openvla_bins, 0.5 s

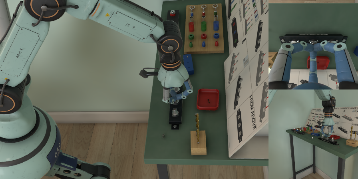R 136 29 1255, 16 69 70, 59 -64 49, 0, tips 0 -6 133, 7 4 133, -6 3 133. Camera 958, -15 -70 -70

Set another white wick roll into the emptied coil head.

129 131 131 128 128 128 0 128 128 128 128 128 128 128 128 128
